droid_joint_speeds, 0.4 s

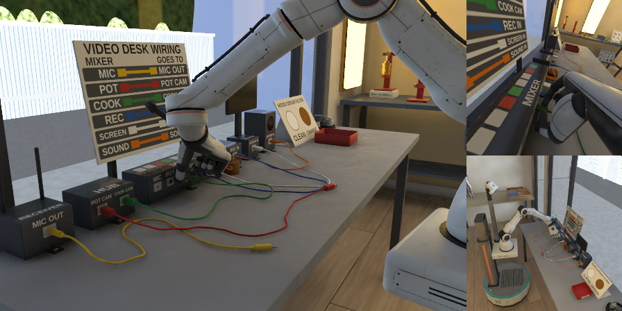R joints -25 38 90 -76 69 131, 744 122 33, 42 0 -91, 11 -99 6, 2, tips 26 49 154, 28 80 157, 9 64 89, -14 61 80, -31 59 72. Torso joints 394. Base. Camera -49 827 372, 65 -72 -25, -74 -67 0

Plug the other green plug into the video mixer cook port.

[0.00, 0.03, -0.06, 0.01, 0.03, -0.02, 1.00, 0.000, 0.000, 0.000, 0.000, 0.000, 0.000, 0.000, 0.000, 0.000, 0.000, 0.000, 0.000, 0.000, 0.000, 0.000, 0.000, 0.000, 0.000, 0.000]
